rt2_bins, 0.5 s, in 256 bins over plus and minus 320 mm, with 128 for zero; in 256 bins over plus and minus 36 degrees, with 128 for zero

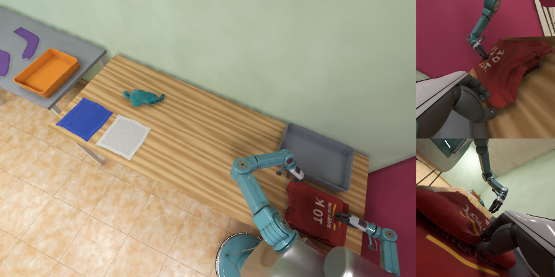R 506 -53 60, -10 48 -87, -18 85 49, 4, tips 15 35 126, 22 53 126, 4 55 126. L 456 284 107, 4 -8 -100, -38 92 -9, 26, tips 15 -27 124, 21 -67 125, 5 -67 125. Base. Camera -213 437 1296, 35 28 -90, 74 -66 8

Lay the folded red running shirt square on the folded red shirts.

0 128 129 128 136 130 128 255 129 134 126 127 125 127 128 126 127 128 128 128 128 128 128 186 128 128 128 128 128 128 128 128 128 128 128 128
